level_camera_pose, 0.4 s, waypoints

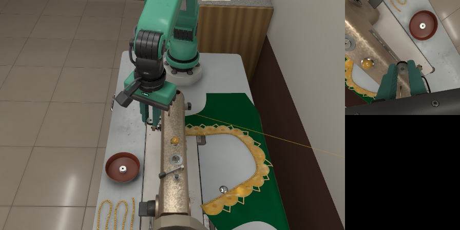R -30 567 506, 0 100 1, -91 0 41, 19. Camera 832, 3 74 68, 100 -4 0
R493642377500600501409500541019

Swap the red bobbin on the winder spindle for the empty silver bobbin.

R507643357501600500404501527000
